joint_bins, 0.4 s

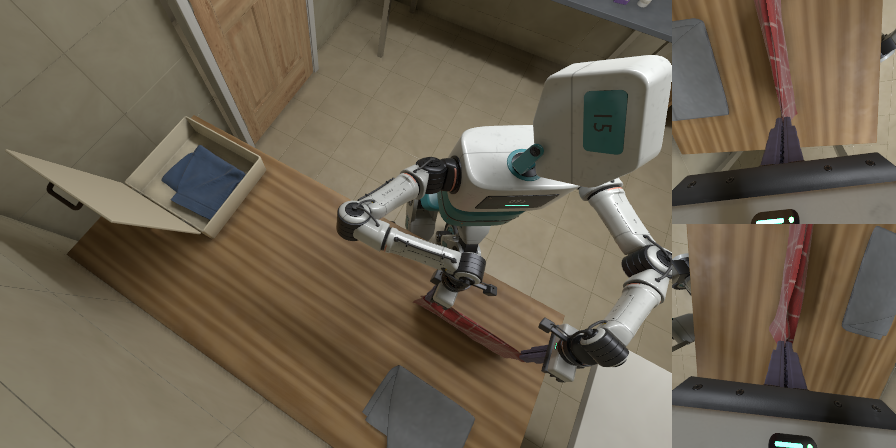R joints 117 55 -96 120 102 -97 7, 400 -243 164, 14 -9 -99, 83 -53 17, 2. L joints 101 8 -83 62 -88 93 -69, 573 10 165, 14 -9 -99, -82 55 -17, 2. Torso joints 268. Base. Camera 493 -523 1119, -33 -1 -94, 2 100 -1

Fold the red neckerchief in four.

137 121 124 119 100 124 121 1 130 127 133 119 116 101 120 1 128 128 128 128
